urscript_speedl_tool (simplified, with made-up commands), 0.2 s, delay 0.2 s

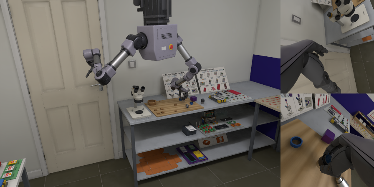R 419 784 2048, 0 100 0, 95 1 31, 29, tips 15 25 124, 22 68 125, 5 69 125, -12 41 57, -27 39 53. L -438 427 1741, -42 90 7, -61 -23 -76, 96, tips 15 12 123, 26 -106 124, 5 -106 125, -16 -106 122, -40 -102 103. Base. Camera 1639, -2 33 94, 100 5 0

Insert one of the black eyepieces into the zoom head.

right: speedl(in_tool([0.000, 0.000, 0.000, 0.00, 0.00, 0.00]), a=5)
right: rq_move(217)
right: set_thumb([0.000, 0.000, 0.000])
right: set_index([0.000, 0.000, 0.000])
right: set_middle([0.000, 0.000, 0.000])
right: set_ring([-0.001, 0.006, -0.005])
right: set_little([0.000, 0.000, 0.000])
left: speedl(in_tool([0.000, 0.000, 0.000, 0.00, 0.00, 0.00]), a=5)
left: rq_move(1)
left: set_thumb([0.000, 0.000, 0.000])
left: set_index([0.000, 0.000, 0.000])
left: set_middle([0.000, 0.000, 0.000])
left: set_ring([0.000, 0.000, 0.000])
left: set_little([0.000, 0.000, 0.000])
set_base([0.000, 0.000, 0.00])
